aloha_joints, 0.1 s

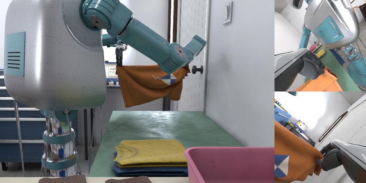R joints 57 24 -27 67 75 -50 -37, 684 -166 1047, 36 36 -86, 63 58 51, 0, tips 17 45 121, 22 59 126, 3 52 123. L joints 80 30 -71 77 127 -94 -82, 424 97 1054, -20 -19 -96, 64 71 -27, 0, tips 13 -44 122, 21 -55 124, 5 -54 124. Torso joints 348. Base. Camera -451 -872 1097, 72 68 -15, 69 -73 1
[1.395, 0.527, -1.236, 1.345, 2.225, -1.648, -1.437, 0.00, 0.013, -0.044, 0.122, 0.021, -0.055, 0.124, 0.005, -0.054, 0.124, 0.991, 0.426, -0.464, 1.177, 1.310, -0.877, -0.646, 0.00, 0.017, 0.045, 0.121, 0.022, 0.059, 0.126, 0.003, 0.052, 0.123, 0.348, 0.000, 0.000, 0.000]

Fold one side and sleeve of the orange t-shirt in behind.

[1.364, 0.531, -1.252, 1.424, 2.174, -1.583, -1.408, 0.00, 0.019, -0.073, 0.106, 0.020, -0.033, 0.113, 0.005, -0.044, 0.119, 0.921, 0.456, -0.440, 1.219, 1.338, -0.860, -0.682, 0.00, 0.020, 0.072, 0.106, 0.019, 0.032, 0.114, 0.004, 0.045, 0.119, 0.348, 0.000, 0.000, 0.000]
